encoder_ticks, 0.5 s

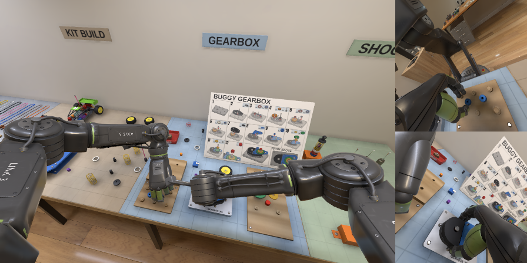R joints 79 5 -110 98 39 -83 107, 441 53 43, 0 -4 -100, 100 -4 0, 61, tips 15 7 124, 24 82 125, 7 84 125, -10 43 56, -22 41 51. L joints 83 40 -110 82 -60 85 52, 403 221 51, 1 -2 -100, 95 31 0, 24, tips 15 -27 124, 24 -66 125, 6 -66 126, -10 -40 66, -21 -39 60. Torso joints 448. Base. Camera 107 19 626, 74 16 -65, 21 -98 0
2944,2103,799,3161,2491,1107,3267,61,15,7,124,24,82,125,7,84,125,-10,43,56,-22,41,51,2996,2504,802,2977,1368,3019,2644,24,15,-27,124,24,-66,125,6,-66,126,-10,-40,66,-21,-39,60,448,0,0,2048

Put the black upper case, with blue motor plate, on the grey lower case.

2939,2100,797,3156,2486,1109,3268,46,17,38,120,23,66,123,6,69,122,-10,43,56,-21,41,51,2995,2503,802,2976,1368,3019,2644,24,15,-27,124,24,-66,125,6,-66,126,-10,-40,66,-21,-39,60,448,0,0,2048
